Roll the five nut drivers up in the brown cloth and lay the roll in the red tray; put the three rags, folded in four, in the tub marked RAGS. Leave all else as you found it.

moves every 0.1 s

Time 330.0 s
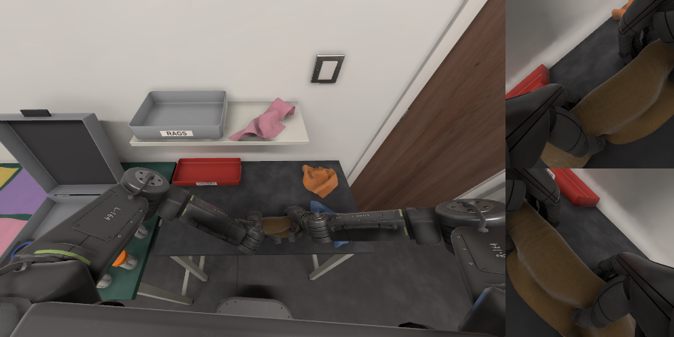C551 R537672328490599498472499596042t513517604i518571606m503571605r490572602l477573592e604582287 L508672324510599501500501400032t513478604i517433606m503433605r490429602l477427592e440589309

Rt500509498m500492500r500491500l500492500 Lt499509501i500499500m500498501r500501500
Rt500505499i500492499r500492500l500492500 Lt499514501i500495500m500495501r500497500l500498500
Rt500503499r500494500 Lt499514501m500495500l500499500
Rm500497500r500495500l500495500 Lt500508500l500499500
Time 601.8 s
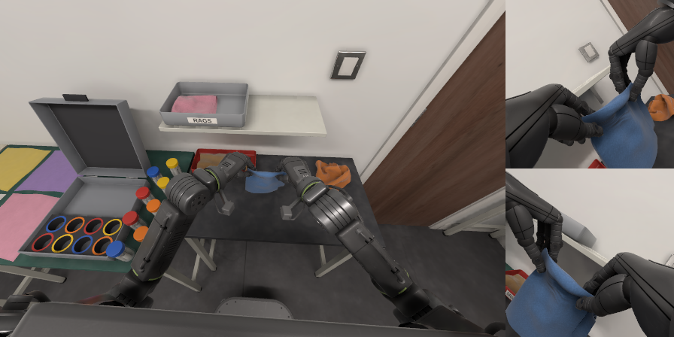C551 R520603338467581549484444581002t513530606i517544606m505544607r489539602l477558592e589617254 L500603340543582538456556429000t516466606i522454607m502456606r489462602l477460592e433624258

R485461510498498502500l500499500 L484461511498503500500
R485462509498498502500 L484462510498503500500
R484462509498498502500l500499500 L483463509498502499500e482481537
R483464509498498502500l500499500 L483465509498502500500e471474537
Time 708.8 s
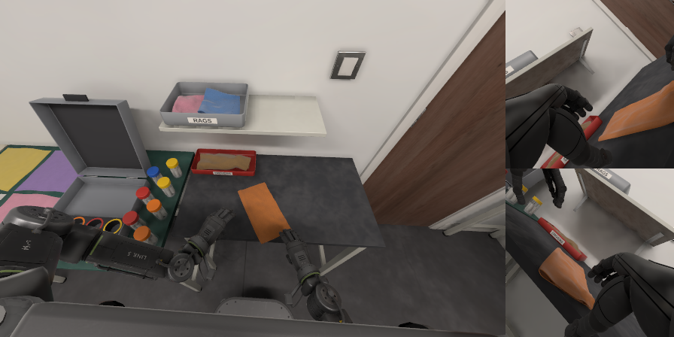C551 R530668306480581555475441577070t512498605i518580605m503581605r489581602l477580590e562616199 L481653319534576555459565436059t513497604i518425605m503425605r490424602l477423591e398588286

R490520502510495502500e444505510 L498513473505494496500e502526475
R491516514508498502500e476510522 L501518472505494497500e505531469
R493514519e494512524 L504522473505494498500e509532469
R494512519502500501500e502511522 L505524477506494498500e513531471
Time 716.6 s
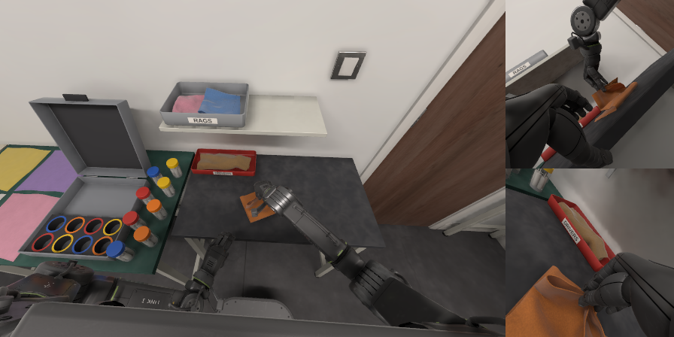C551 R509660350496599512463487592000t512535606i517544606m503543607r489538602l477540592e571619269 L482670306532567567471574439059t513497604i518424605m503425605r490424602l477423591e405608266

R494511512491499497500
R496512510491500497500
R496511508492500497500
R497511508493500497500
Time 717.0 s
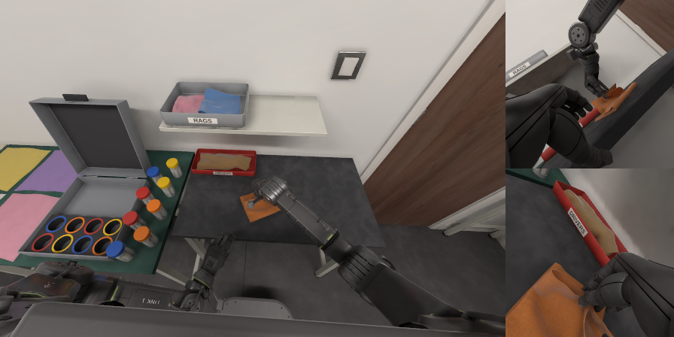C551 R507665354499600501462499593000t512535606i517544606m503543607r489538602l477540592e566616276 L482670306532567567471574439059t513497604i518424605m503425605r490424602l477423591e405608266

R497508506494500498500
hold
hold
hold
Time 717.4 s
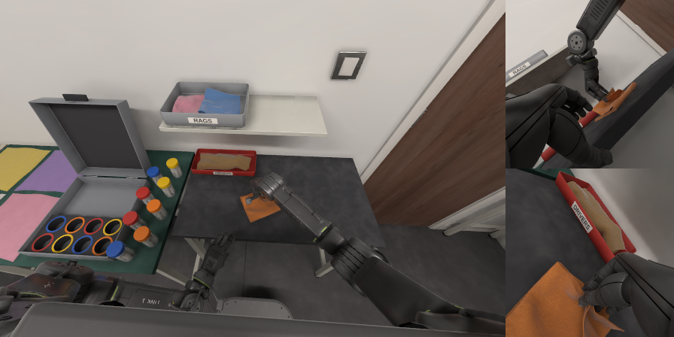C551 R506667356501600495463505593000t512535606i517544606m503543607r489538602l477540592e563615279 L482670306532567567471574439059t513497604i518424605m503425605r490424602l477423591e405608266

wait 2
R501500500500500499500
R500501501498496498500
R498501503495492497500
R498501504493490497500
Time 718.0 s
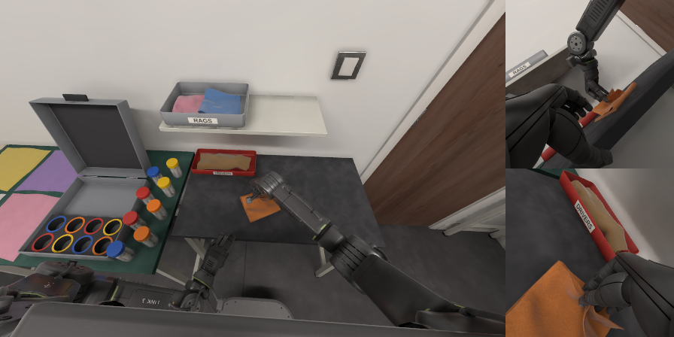C551 R506667356504600493459508591000t512535606i517544606m503543607r489538602l477540592e562614281 L482670306532567567471574439059t513497604i518424605m503425605r490424602l477423591e405608266

R497501505493489497500
R498503504493489496500
R498504504493489496500
R498504503493489495500
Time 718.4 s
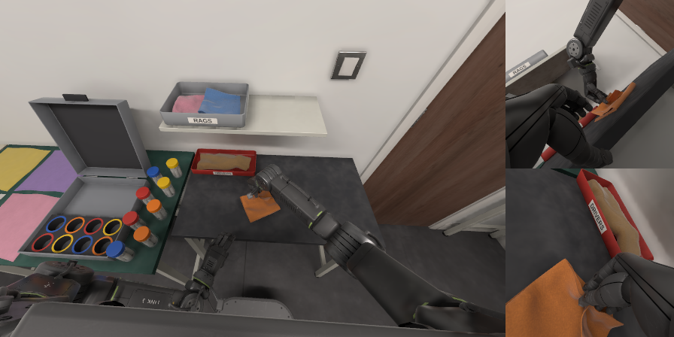C551 R505669358510598485447518583000t512535606i517544606m503543607r489538602l477540592e559609287 L482670306532567567471574439059t513497604i518424605m503425605r490424602l477423591e405608266

R498504503494490496500
R499502502496493497500
hold
hold
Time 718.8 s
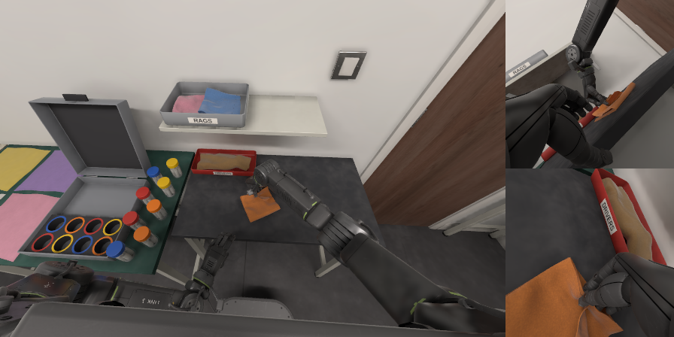C551 R505670359516597480441525577000t512535606i517544606m503543607r489538602l477540592e555606291 L482670306532567567471574439059t513497604i518424605m503425605r490424602l477423591e405608266

hold
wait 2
R500500500
R499500501501500501500t503523491i499487495m500492496r500501500l500501500
R498499502502500502500t501507497i500497498m500500498r500507500l499506500
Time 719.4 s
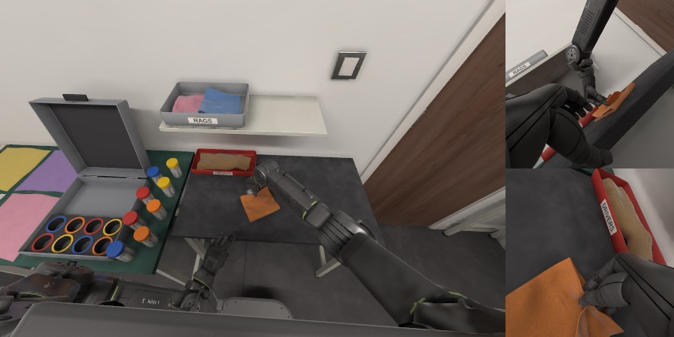C551 R504670359515597481441525577000t512535606i518544606m503543607r489538602l477540592e554606291 L482670306532567567471574439059t513497604i518424605m503425605r490424602l477423591e405608266

R498499502503500502500t501503498i500497499m500499498r500504500l499504500
R499499502503500502500t501496499i500504500m501505499r500507500l500508500
R499499502503501502500t501502498i500501499m501501499r500502500l501502500
R499498502503501503500t502497498i500508498m501506500r500507500l501506500
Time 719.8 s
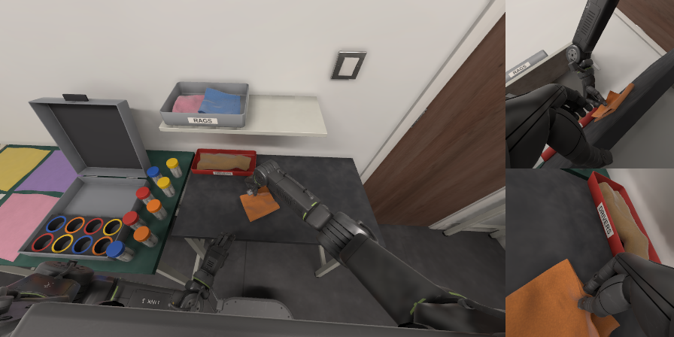C551 R503670361513598484440520578001t512531605i518544606m504546605r489545602l477547592e555606291 L482670306532567567471574439059t513497604i518424605m503425605r490424602l477423591e405608266

R498498502503501503500t501500498i500506498m500501500r500502500l500501500
R498498502504501503500t501494498i500516498m500506500r500507500l500506500
R498498503504502503500t500497500i500506500m500503500r500503500l500504500
R498497503504502503500t500492501i500506501m500508500r500508500l500507500
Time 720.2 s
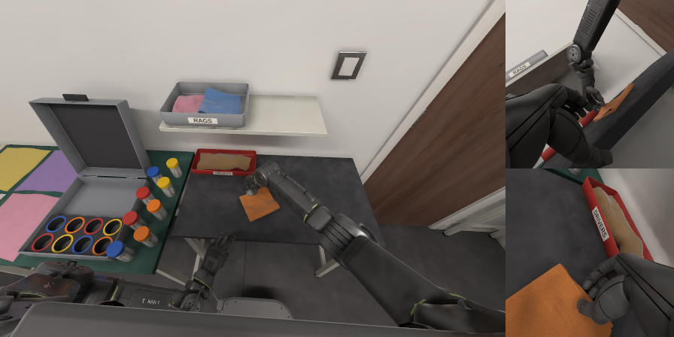C551 R502669362509599488441515579013t513528603i518556604m504550605r489551602l477552592e555607290 L482670306532567567471574439059t513497604i518424605m503425605r490424602l477423591e405608266

R499497503503501502500r500507500l500507500
R499495503502501501500t500490501i500507501m500511500r500510500l500509500
R499493503t500497500i500502500m500503500r500503500l500504500
R498491503501502500500t500493500i500506500m500506500r500506500l500507500
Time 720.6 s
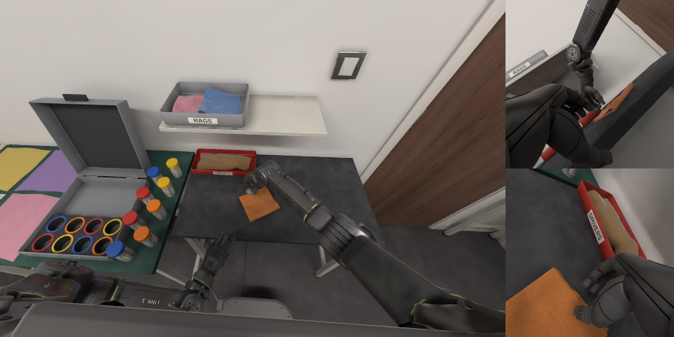C551 R502668363507599490442512581027t513520604i518559605m504559605r489559602l477560592e555607290 L482670306532567567471574439059t513497604i518424605m503425605r490424602l477423591e405608266

R499491503t500490500i500509500m500509500r500510500l500510500
R499493502
Rr500506500
hold
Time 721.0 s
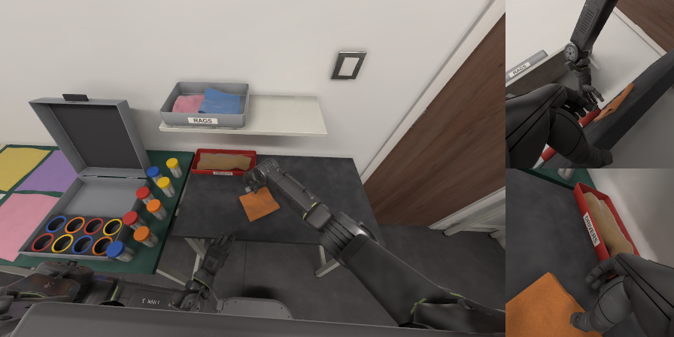C551 R501666364507599491443512581046t513510604i518568605m504569605r489569602l477570592e555606291 L482670306532567567471574439059t513497604i518424605m503425605r490424602l477423591e405608266

hold
hold
R513495490499499500500t500498500i500502500m500502500r500502500l500503500
R524492481499498500500i500503500
R532491475499497500500t500496500i500504500m500504500r500504500l501501500
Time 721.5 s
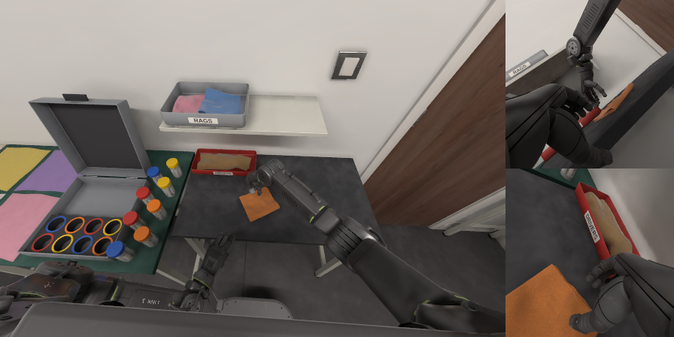C551 R506664360508599490442512580049t513508604i518570605m504570605r489571602l476573592e560608288 L482670306532567567471574439059t513497604i518424605m503425605r490424602l477423591e405608266

R533493474499497500500t500498500i500502500m500502500r500502500l500501500
R531495476499496500500t500496500i500504500m500504500r500504500l501502500e536505484
R528497478499496500500t500498500i500502500m500502500r500502500l500501500e533502486
R526499479499497499500t500497500i500503500m500503500r500503500l500503499
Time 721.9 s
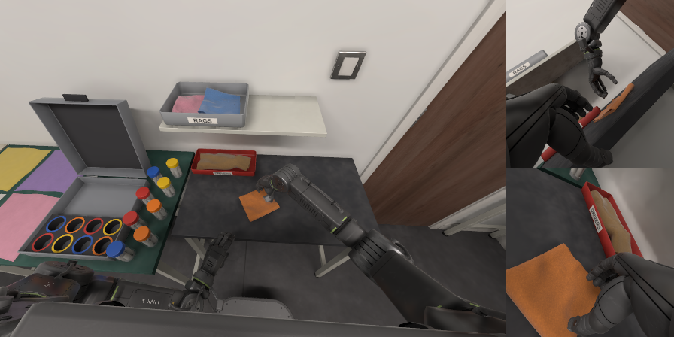C551 R516662353508599490438513578056t513505604i518574605m504574605r489574602l477574592e573611282 L482670306532567567471574439059t513497604i518424605m503425605r490424602l477423591e405608266

R525502479499497499500
R524505481499497500500
R522508482t500499500
R516509487500498500500
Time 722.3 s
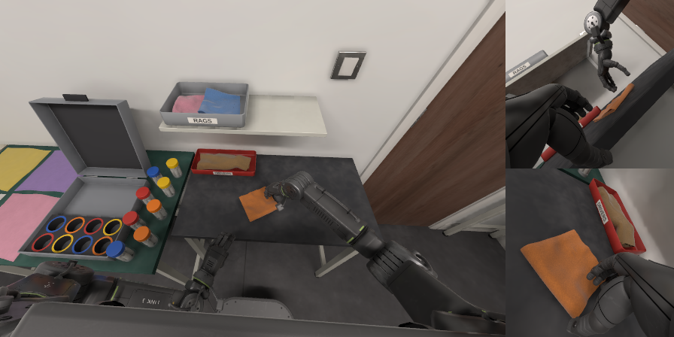C551 R524664346509599490436513576059t513503604i518575605m504575605r489576602l477577591e582612276 L482670306532567567471574439059t513497604i518424605m503425605r490424602l477423591e405608266

R510509490
R505508494
R503508496
R502509498
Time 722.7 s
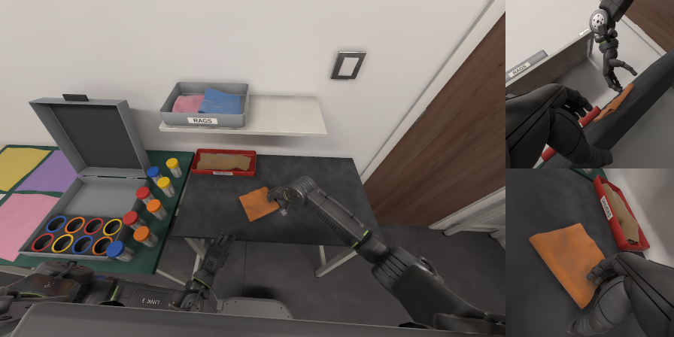C551 R527668344509599490435513575060t513503604i518575605m504575605r489576602l477577591e584612274 L482670306532567567471574439059t513497604i518424605m503425605r490424602l477423591e405608266

R501509498
R500508498
R500507498
R500505499
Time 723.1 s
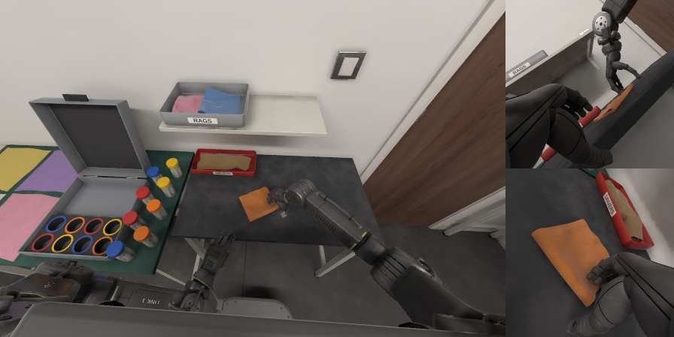C551 R527671344509599490435514575060t513503604i518575605m504575605r489576602l477577591e583613273 L482670306532567567471574439059t513497604i518424605m503425605r490424602l477423591e405608266

hold
hold
hold
R499500494500501500500m500501501
R498500490500503500500m500502501
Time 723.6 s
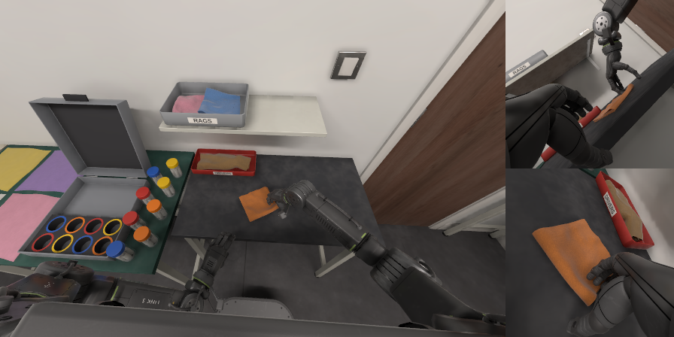C551 R526671343509599490436513576060t513503604i518575605m503575605r489576602l477577591e583613273 L482670306532567567471574439059t513497604i518424605m503425605r490424602l477423591e405608266

R497500486500504500500
R497500485499505500500
R497501485499505500500
R497501485499505500500
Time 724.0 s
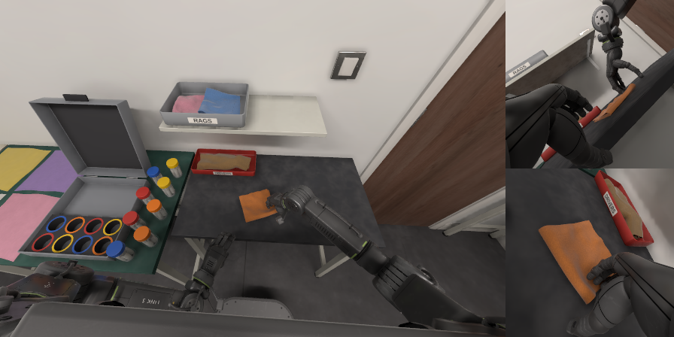C551 R525671339508599490440513579060t513503604i518575605m503577605r489576602l477577591e583615269 L482670306532567567471574439059t513497604i518424605m503425605r490424602l477423591e405608266

R497501485500505500500
R497501484500505500500m500499500
R497501484499505500500
R498501485499505500500
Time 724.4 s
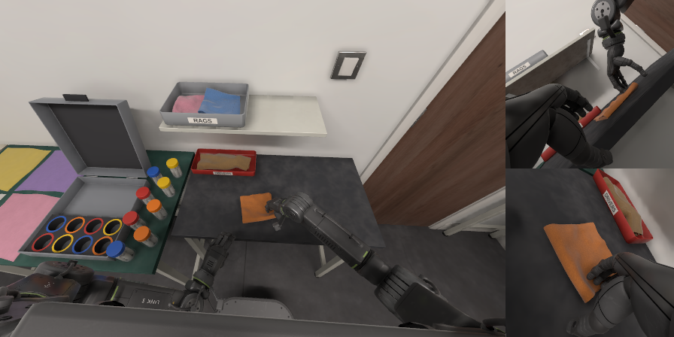C551 R524671334507599489445513583060t513503604i518575605m503576605r489576602l477577591e584616265 L482670306532567567471574439059t513497604i518424605m503425605r490424602l477423591e405608266

R498500485499505500500
R498501485500505499500
R498501485500505499500
R498501485500505500500m501499500
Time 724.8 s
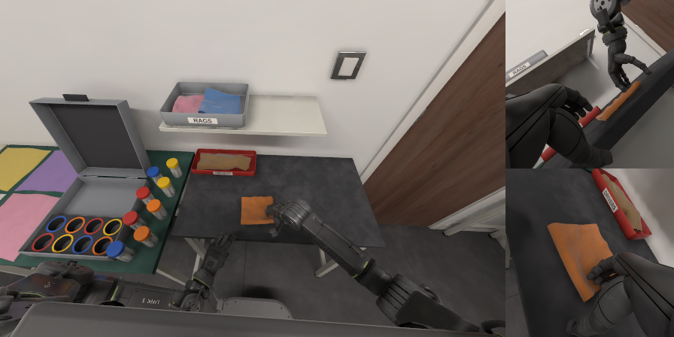C551 R523671329507599489451513586060t513503604i518575605m503576605r489576602l477577591e583618261 L482670306532567567471574439059t513497604i518424605m503425605r490424602l477423591e405608266

R499500485499505500500
R499501485499506500500
R499500485499506500500
R498501485500505500500
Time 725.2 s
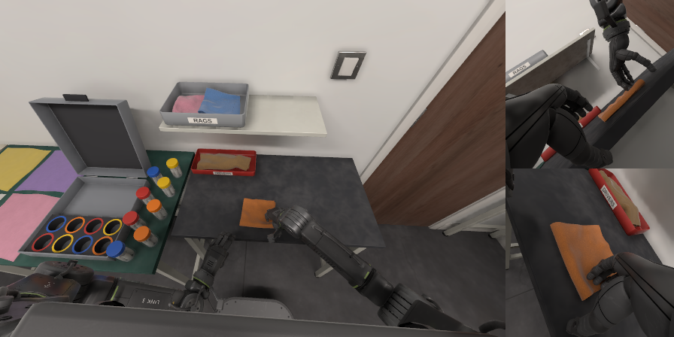C551 R522671324506599488457513589060t513503604i518575605m504576605r489576602l477577591e583619256 L482670306532567567471574439059t513497604i518424605m503425605r490424602l477423591e405608266

R498501485500505500500m500499501
R499501486500505500500
R500500490
hold
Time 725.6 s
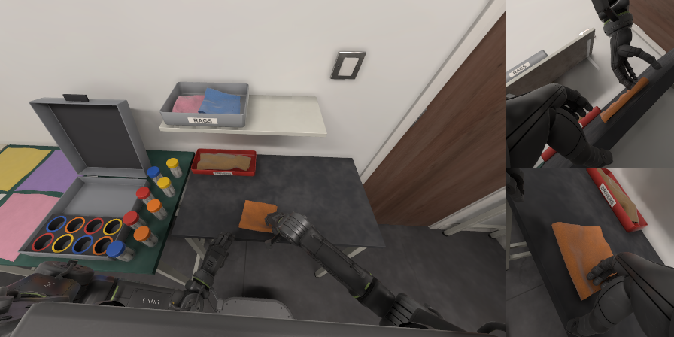C551 R521671320505599488461513591060t513503604i518575605m504575605r489576602l477577591e583621252 L482670306532567567471574439059t513497604i518424605m503425605r490424602l477423591e405608267

hold
hold
R505503495505499502500m499500500
R509505491512498505500
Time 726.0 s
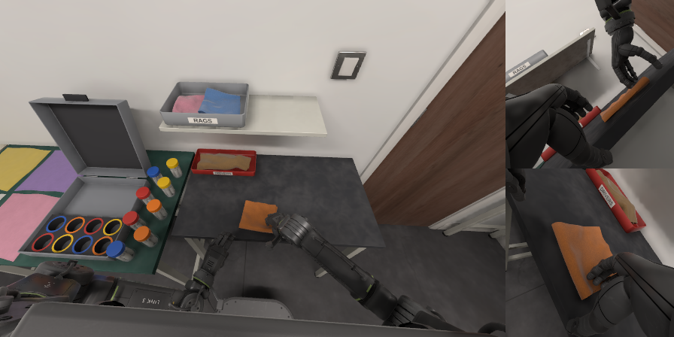C551 R522671319504600492460509591060t513503604i518575605m503575605r489576602l477577591e584620251 L482670306532567567471574439059t513497604i518424605m503425605r490424602l477423591e405608266

R512507487516498507500
R512507486517498508500
R511507488516498507500
R509507490515498507500m500499500
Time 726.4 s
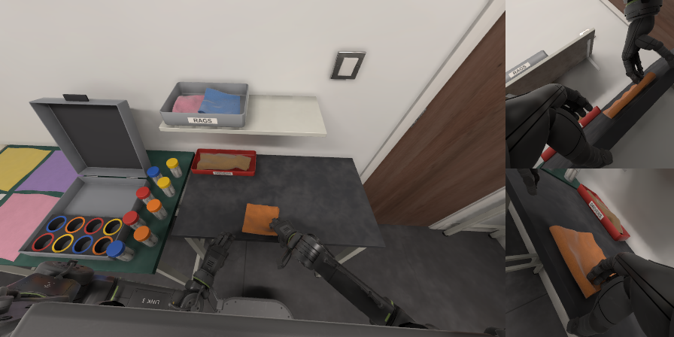C551 R525673316494599512458486590060t513503604i518575605m503577605r489576602l477577591e590619239 L482670306532567567471574439059t513497604i518424605m503425605r490424602l477423591e405608267

R508506492514499507500
R507506492514499507500
R507506492513499506500m501498500
R507506492513499506500
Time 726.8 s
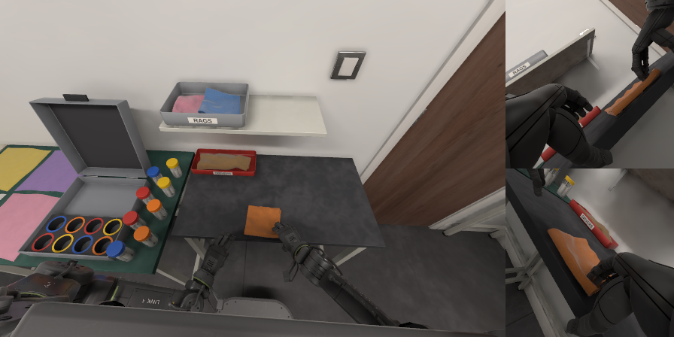C551 R528675314486595528459468585061t513503604i518576605m503577605r489576602l477577591e590618229 L482670306532567567471574439059t513497604i518424605m503425605r490424602l477423591e405608267

R506506492514499506500m501497500
R506506492514499506500
R506506492514500506500
R506506493513500507500
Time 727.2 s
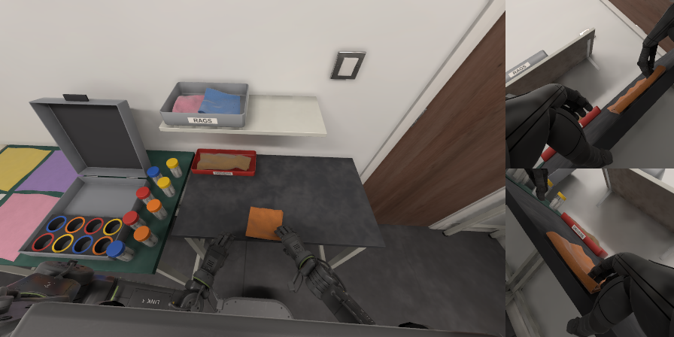C551 R529677313478587544461451578060t513503604i518576605m504576605r489576602l477577591e584619219 L482670306532567567471574439059t513497604i518424605m503425605r490424602l477423591e405608267

R506506492513499507500
R506506493513499506500m499498500
R505506493512500506500
R504505493511501505500
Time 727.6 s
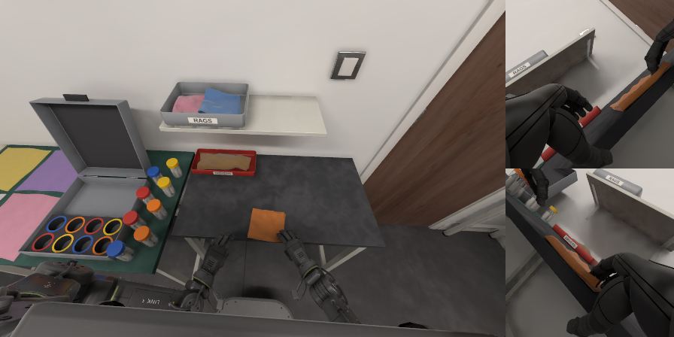C551 R531678311471577556465437569060t513503604i518576605m503576605r489576602l477577591e574620212 L482670306532567567471574439059t513497604i518424605m503425605r490424602l477423591e405608267

R504505493511502505500
R503505494510502505500
R503504494510501505500
R503504494509501504500
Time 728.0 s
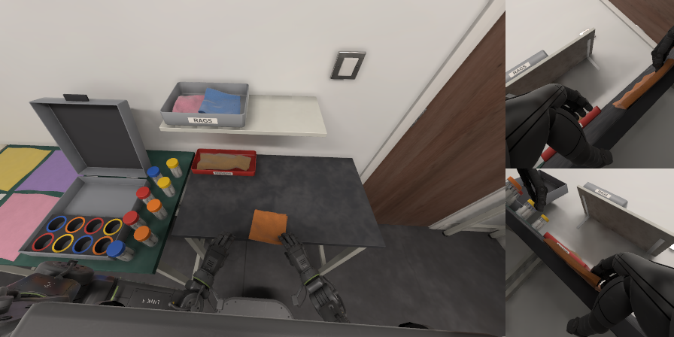C551 R532679309467568566470426561060t513503604i518576605m503576605r489576602l477577591e567621211 L482670306532567567471574439059t513497604i518424605m503425605r490424602l477423591e405608267

R503503496507501503500
hold
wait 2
Ri499499500
Rm501497501 L502500500
